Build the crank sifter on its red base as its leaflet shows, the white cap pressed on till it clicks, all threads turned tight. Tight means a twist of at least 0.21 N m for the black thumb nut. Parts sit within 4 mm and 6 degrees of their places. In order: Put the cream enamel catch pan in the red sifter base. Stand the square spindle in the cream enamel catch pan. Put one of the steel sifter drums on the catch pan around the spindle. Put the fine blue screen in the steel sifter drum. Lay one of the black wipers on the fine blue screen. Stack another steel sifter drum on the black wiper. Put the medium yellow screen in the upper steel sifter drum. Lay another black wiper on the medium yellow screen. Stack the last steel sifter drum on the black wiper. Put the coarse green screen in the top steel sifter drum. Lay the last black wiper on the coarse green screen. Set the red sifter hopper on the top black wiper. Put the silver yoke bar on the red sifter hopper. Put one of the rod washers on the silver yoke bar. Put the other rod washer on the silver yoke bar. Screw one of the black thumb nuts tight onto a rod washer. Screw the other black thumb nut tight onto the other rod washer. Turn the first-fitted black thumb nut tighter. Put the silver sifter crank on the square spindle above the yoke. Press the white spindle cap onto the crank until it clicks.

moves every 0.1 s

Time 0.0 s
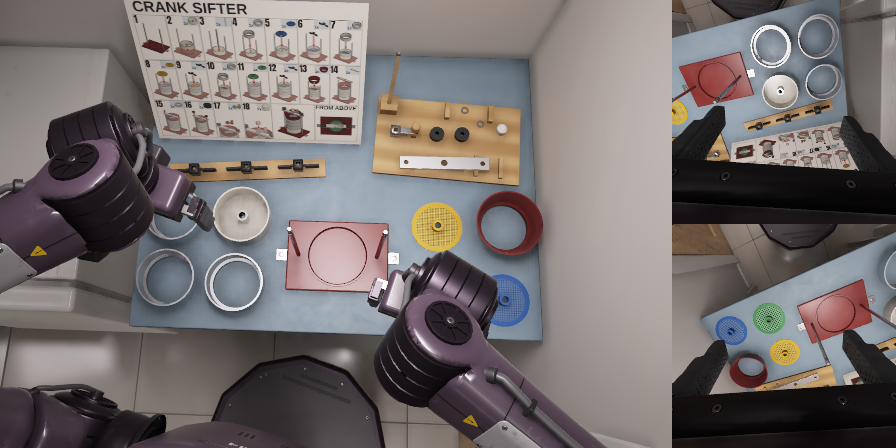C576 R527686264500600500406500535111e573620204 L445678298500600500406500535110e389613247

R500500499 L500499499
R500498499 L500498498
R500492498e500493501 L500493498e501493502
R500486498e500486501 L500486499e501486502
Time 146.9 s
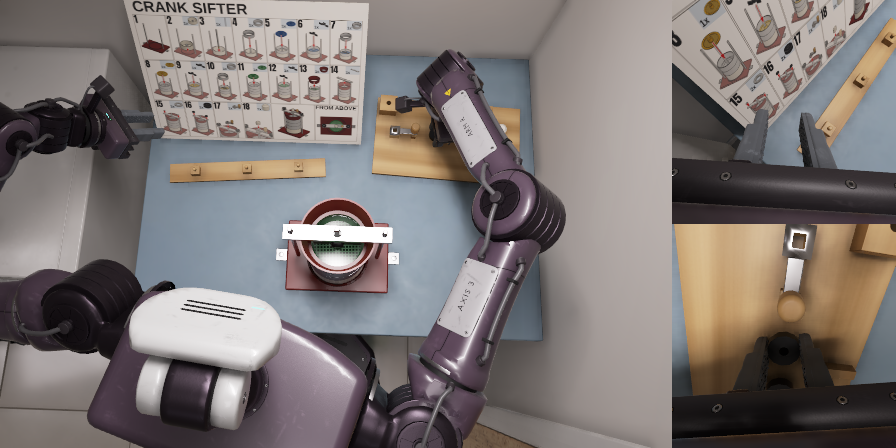C576 R553775364500600500487500599028e558674294 L416748359552578535557500418029e348707269

R500499498
R500493498
R500483498
R499468494500499500500
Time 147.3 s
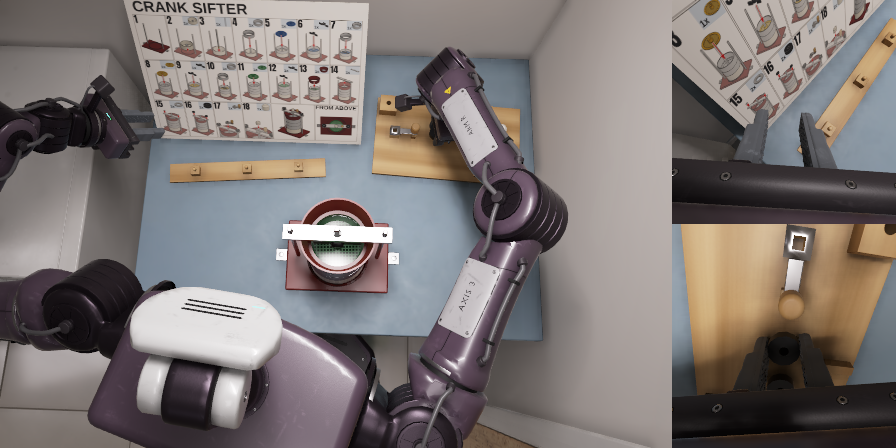C576 R553772364500600500487500599028e558671293 L416748359552578535557500418029e348708269

R496458488500497500500
R490452481500495500500
R483450475500494500500
R478452471499492500500
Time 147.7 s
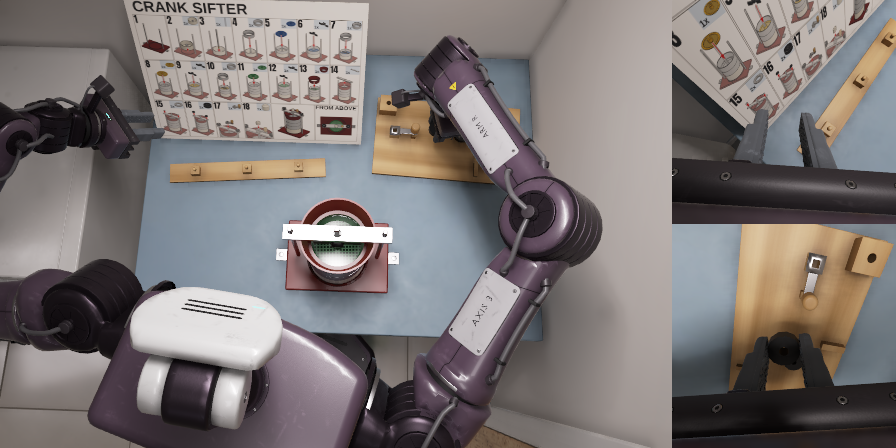C576 R548752356500600501480499598028e563657285 L416748359552578535557500418029e348708269

R473456469499490500500
R469460468499488501500
R467463466499486501500
R465467465499484500500
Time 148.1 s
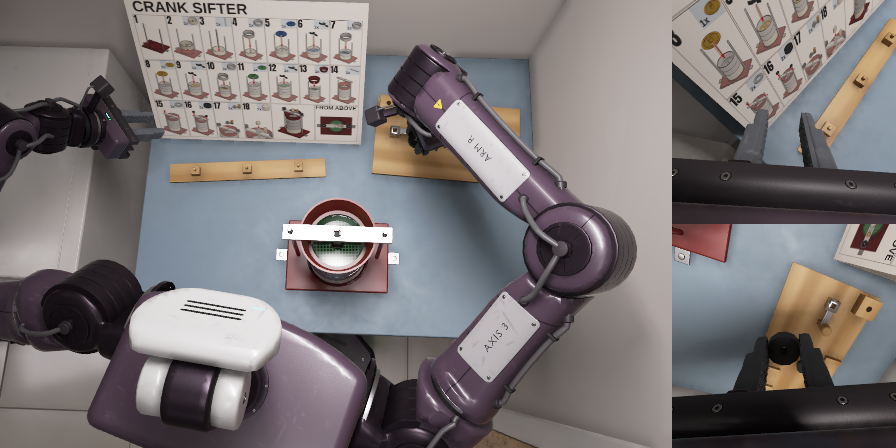C576 R534734343500600500462500593028e564644275 L416748359552578535557499418029e348707269

R462469465500482500500
R460471465500479500500
R459474464499478500500
R458477464499477501500
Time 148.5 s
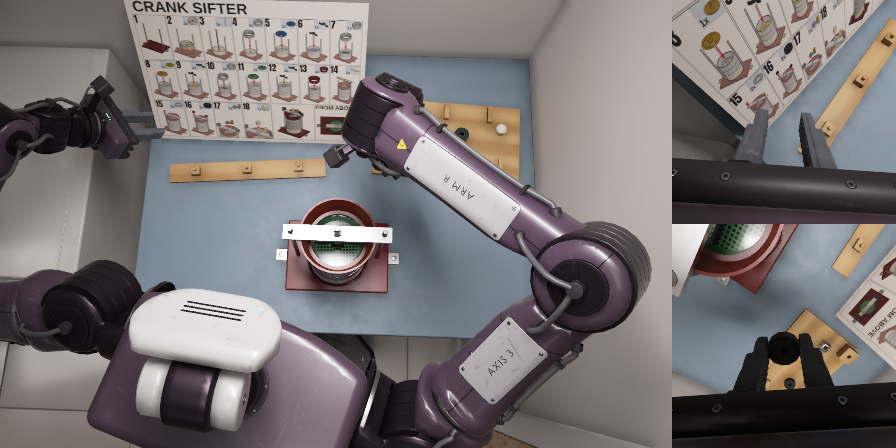C576 R517721328501600501436500577028e562635267 L416748359552578535557500418029e348707269

R457479465499476501500
R455482465499475500500
R454485464499476500500
R456490466499479501500
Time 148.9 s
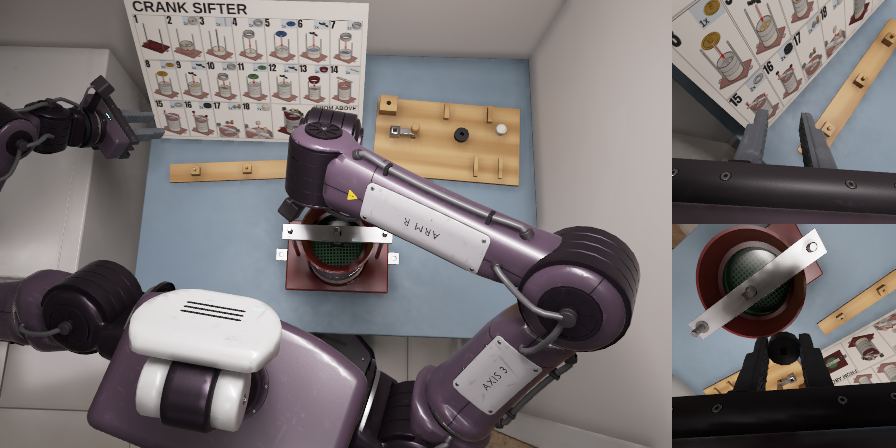C576 R497713313501600500413500549028e555629264 L416748359552578535557500418029e348707269

R460495469500482501500
R472501478500488501500
R484506487499494501500
R493505494499497501500
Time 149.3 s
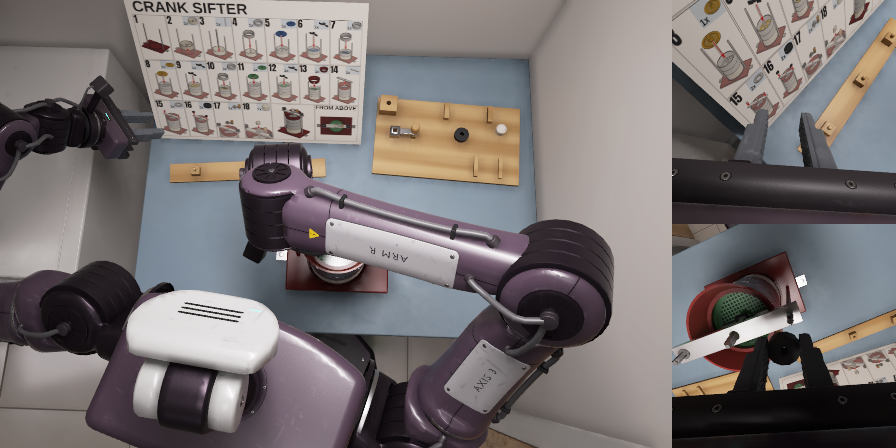C576 R484713303500600500405500531028e551628266 L416748359552578535557500418029e348707269

R499501498500499500500
hold
hold
R498504496
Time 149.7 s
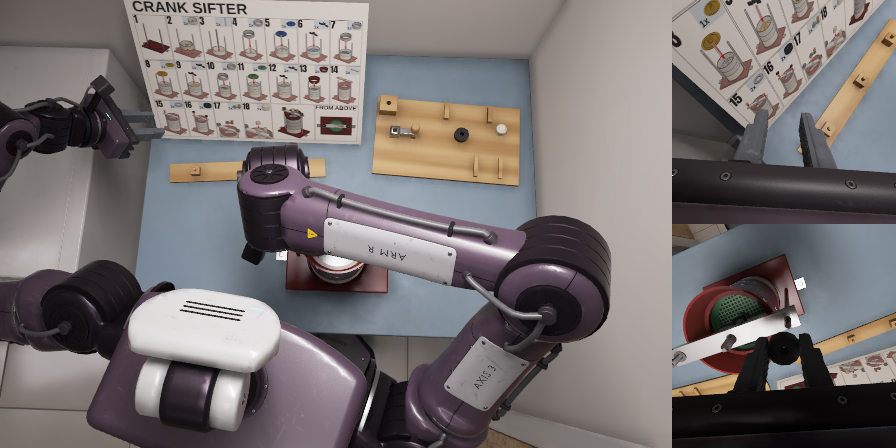C576 R483713303500600500405500530028e550628266 L416748359552578535557500418029e348707269

R496508495
R497512496
R498514497
R500511498
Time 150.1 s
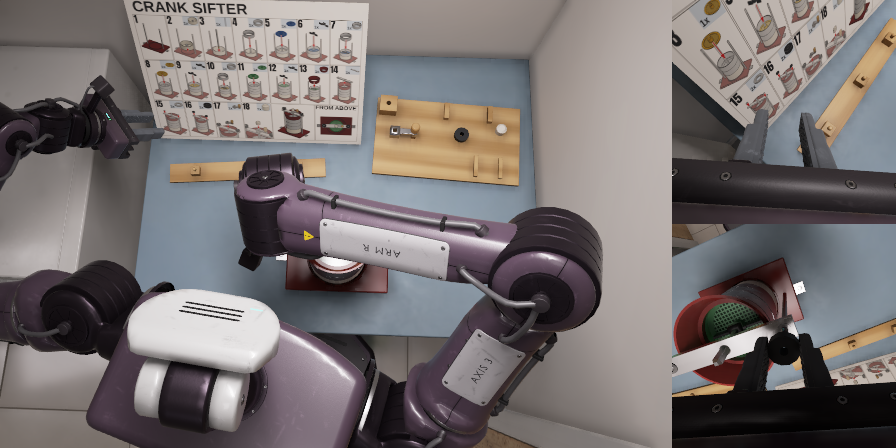C576 R482718302500600500405500530028e549630269 L416748359552578535557500418029e348707269

R501508499
R501506498
R501504498
hold
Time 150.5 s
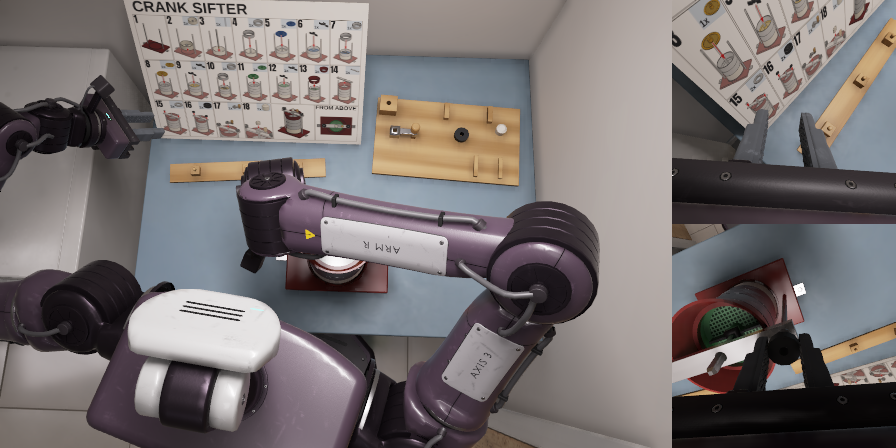C576 R482721302500600500405500530028e549631271 L416748359552578535557500418029e348707269

hold
hold
R500503499
R500507499
R501508498
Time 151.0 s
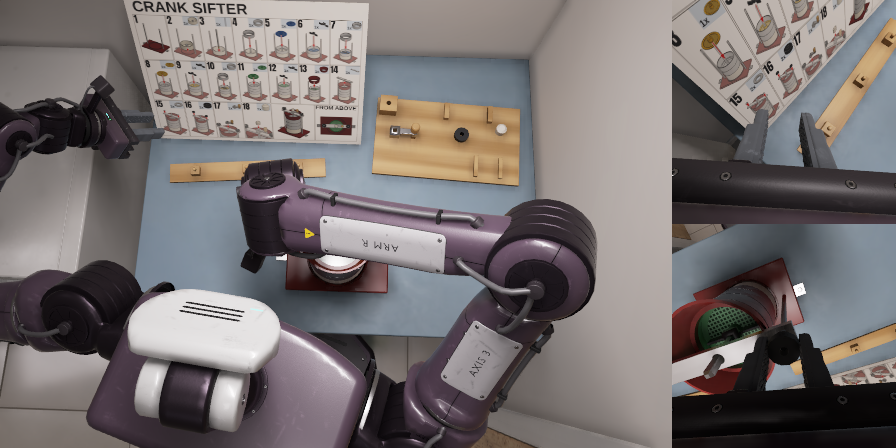C576 R482723302500600500405500530028e549632272 L416748359552578535557500418029e348707269

R501506498500504500500
R501503498501523500500
R501501498501544500500
R501501498500554500500
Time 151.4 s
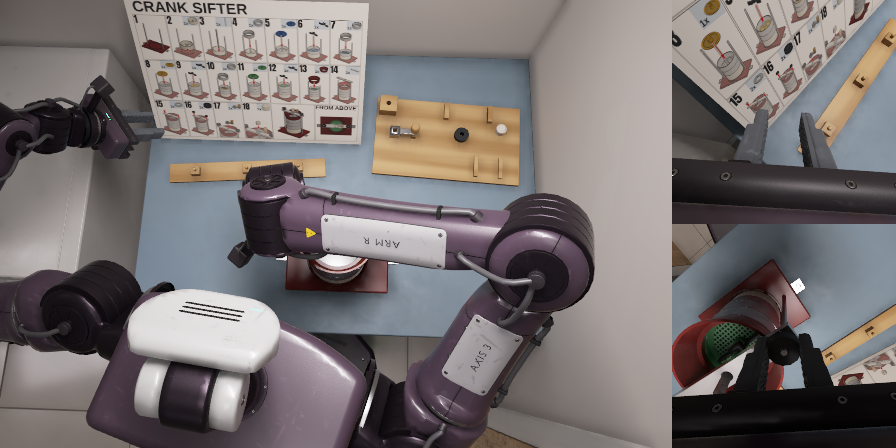C576 R482725302500600501421500561028e550634274 L416748359552578535557500418029e348707269

R502501498500555500500e503509509
R502501498500555500500
R502501498500556500500e502507506
R502501497500556501500e500501500
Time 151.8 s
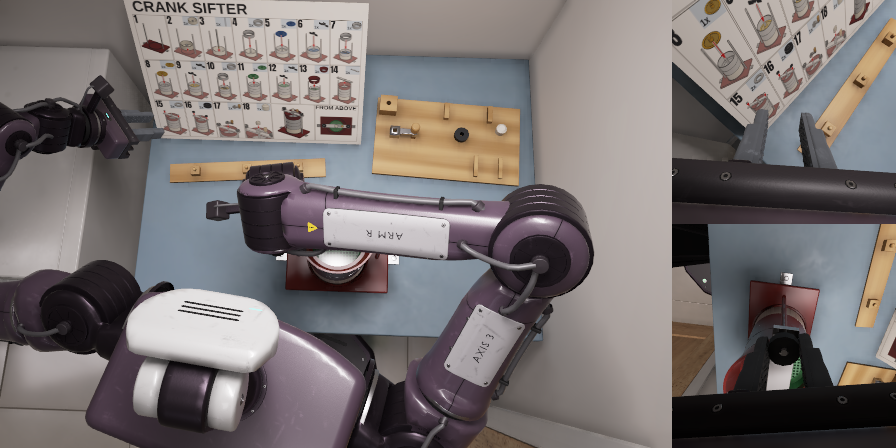C576 R482725302500600500493500600028e552638277 L416749359552578535557500418029e348707269

R502501497500555500500
R502501497500555500500e499500501
R502501497500556500500e498499500
R501501496500556500500e498502503
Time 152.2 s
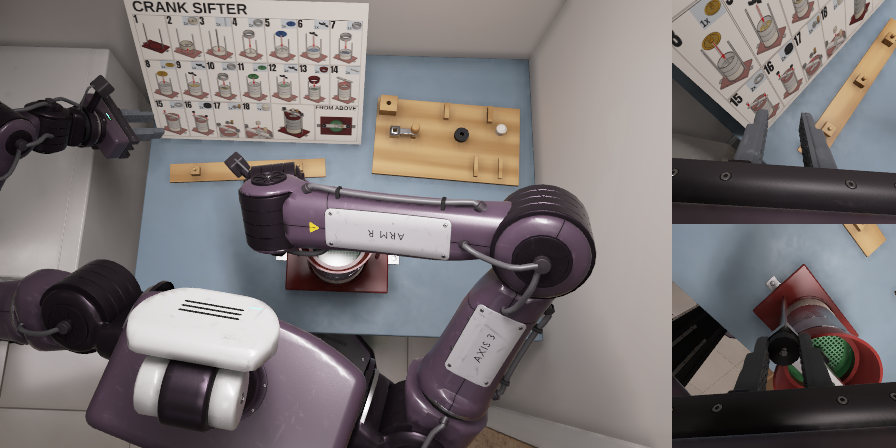C576 R482725302500600500570500571027e552637277 L416748359552578535557500418029e348707269

R501501496500555500500e497499500
R501501496500555500500e497501502
R501501496500555499500e497501502
R500501496500555500500e497500501
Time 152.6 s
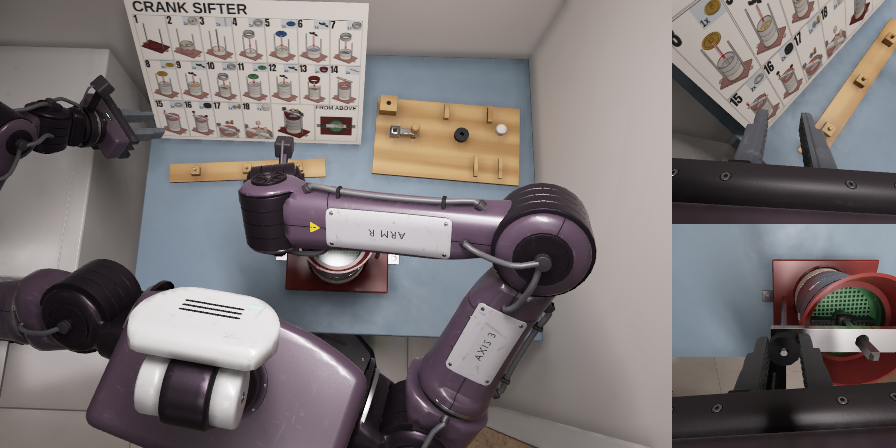C576 R482725302500600501600500495027e552638277 L416749359552578535557500418029e348707269

R500501496500556500500e498503504
R500501496499556500500e496500502
R500501496499555500500e497500501
R499501497499555500500e497502502
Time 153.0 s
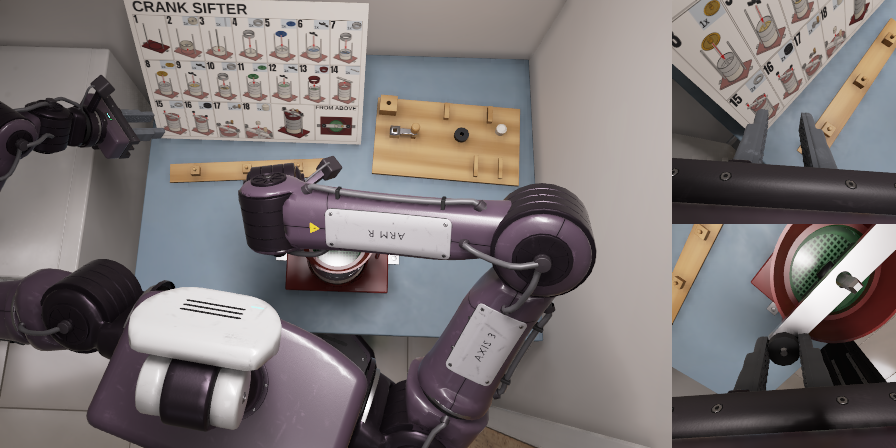C576 R482725302500600501562501421027e552638277 L416748359552578535557500418029e348707269

R499501497499555500500e497501502
R499501497500555500500
R499501497499555500500e498500502
R499501498499555500500e498499500
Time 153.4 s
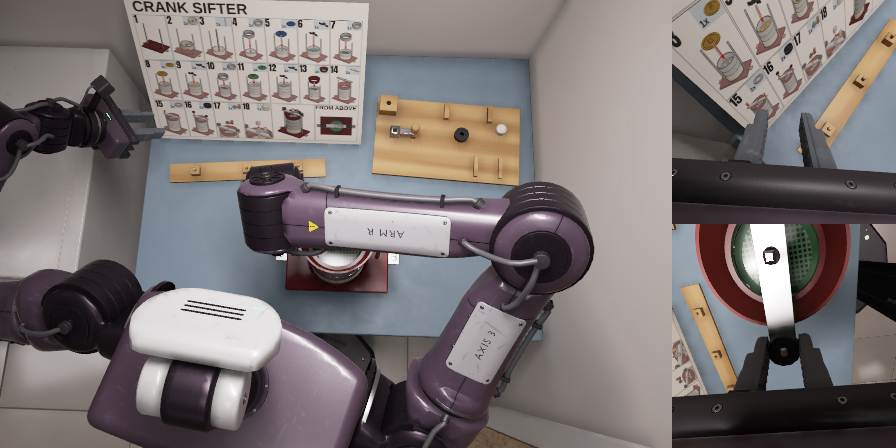C576 R482725302500600500482500402027e551638277 L416748359552578535557500418029e348707269

R499501498500555500500e499502502
R500501498500555501500e500500500
R500501498500553501510
R500501499500542500500
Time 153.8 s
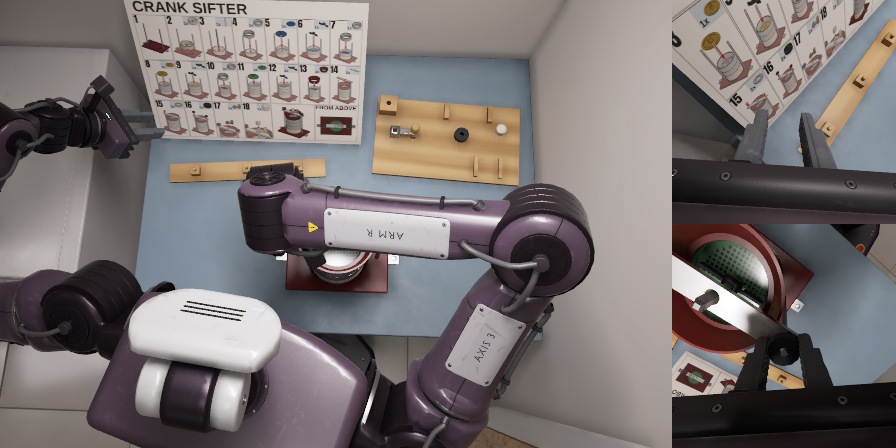C576 R482725302500600500421500439027e551638278 L416748359552578535557500418029e348707269

R500501499500524500500e500504503
R500501498500490501500
R500500498500458500500
R501498498500445500500e495488491
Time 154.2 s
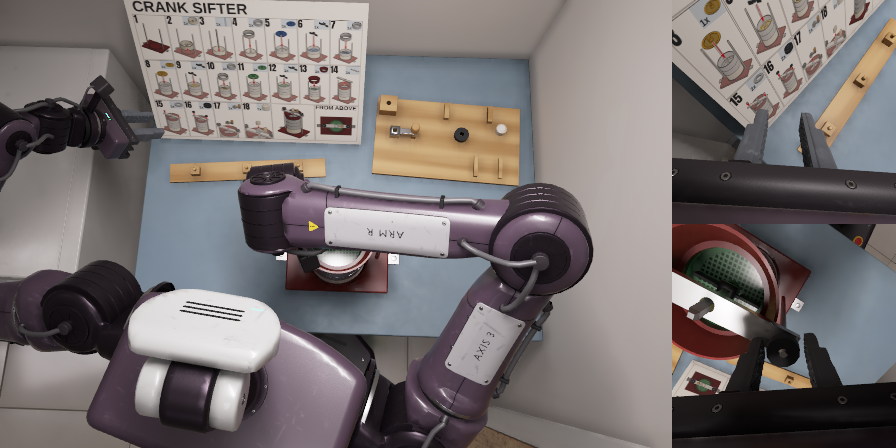C576 R482725302500600500422500438037e551638278 L416748359552578535557500418029e348707269

R501498498500443500500
R501497498500442500500e495488490
R501498498500442500500
R501499498500442501500e495489489
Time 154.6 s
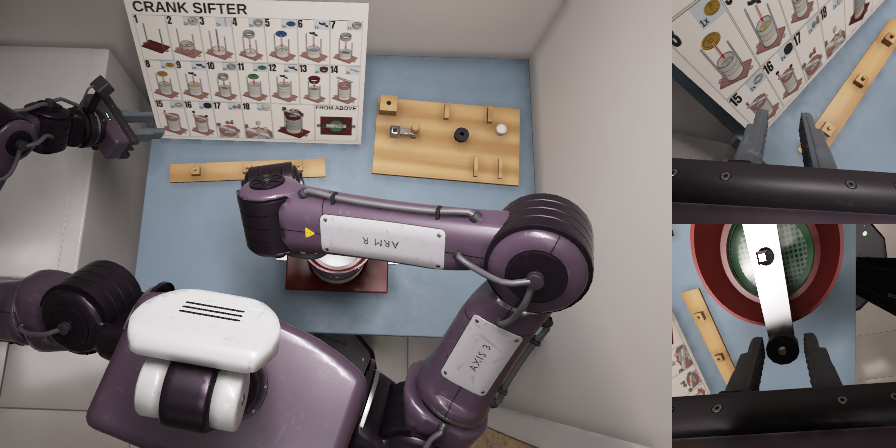C576 R482724302500600500499500400037e549633273 L416748359552578535557500418029e348707269

R501499499500442501500
R501499499500443500500
R501500498500443500500e491489490
R500500499500442500500
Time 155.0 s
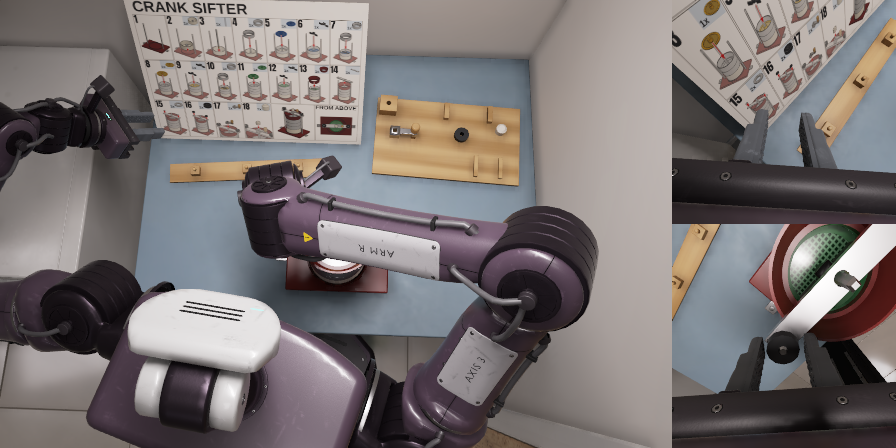C576 R482725302500600500577500436037e547628268 L416748359552578535557500418029e348707269

R500499498501442500500
R501499498500443501500e492491488
R502500499500443501500
R501500499500443500500
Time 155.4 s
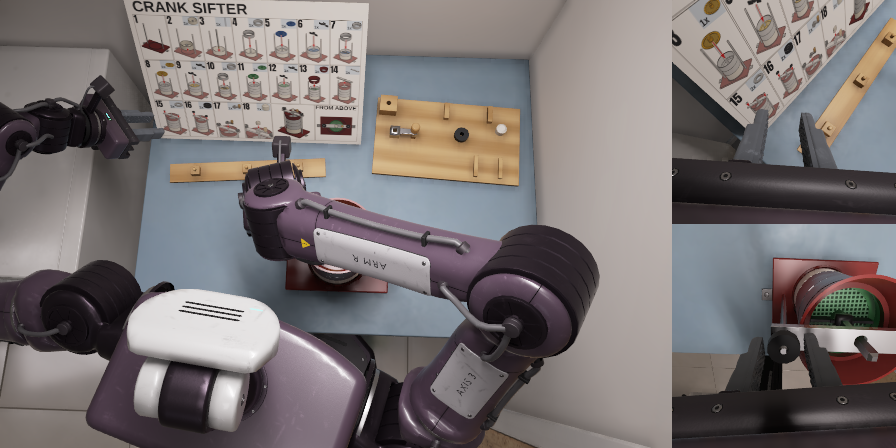C576 R482725302500600500598500520037e544624262 L416748359552578535557500418029e348707269

R500499499500443500500e488491488
R500499499500443501500
R501499498500442501500e496497495
R501500498500442500500e500501503
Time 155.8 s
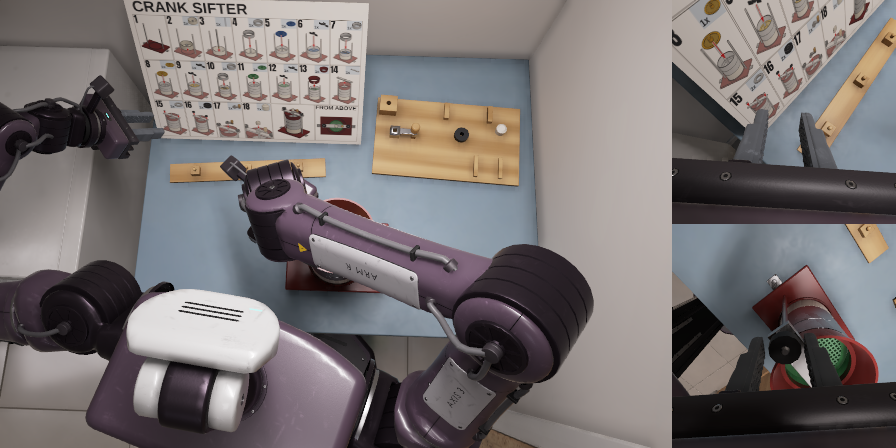C576 R482724301500600500546500589037e540621258 L416748359552578535557500418029e348707269

R501500499500443500500e499501502
R501499499500443500500e499501502
R500499498500442500500e499500501
R500500498500442500500e499500501
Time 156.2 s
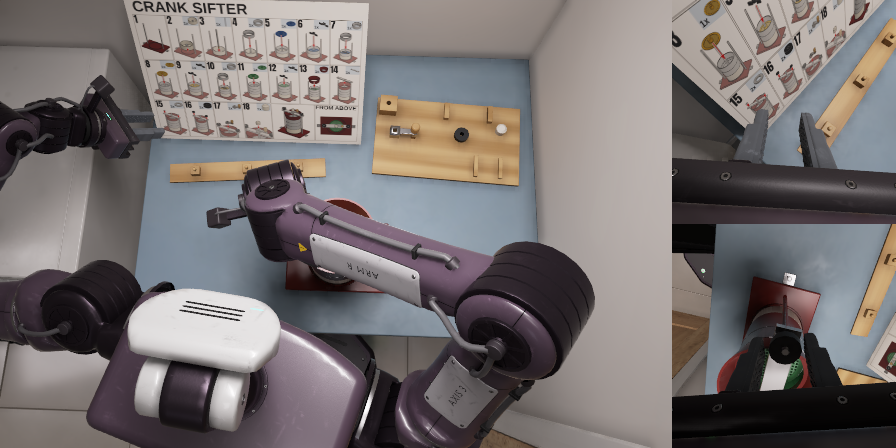C576 R482724302500600500460500592037e540621258 L416748359552578535557500418029e348707269

R501500499500443500500e499500502
R501499499500443500500e498499500
R501499499500445500463
R501500498500457500500
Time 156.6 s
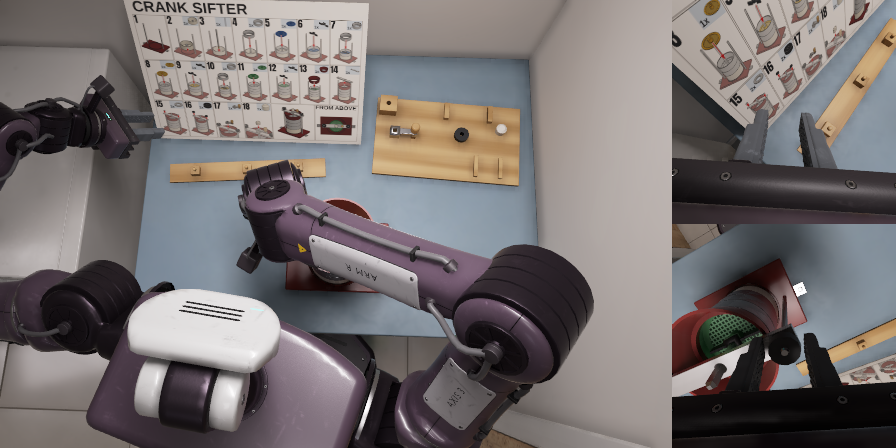C576 R482724302500600500404500529037e539620257 L416748359552578535557500418029e348707269

R500500498500472500500
R500499499500486500500
R501499499
hold
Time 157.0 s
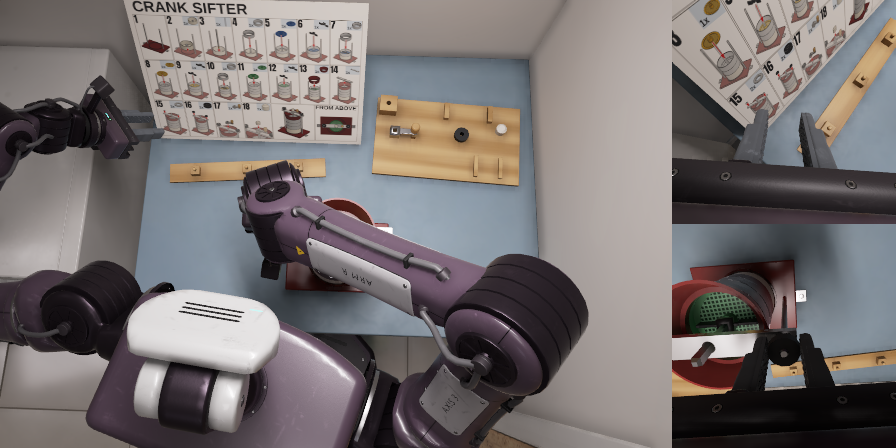C576 R482724301500600500400500502029e538619256 L416748359552578535557500418029e348707269

hold
hold
hold
R501499499500525500500
R501499499500549500500
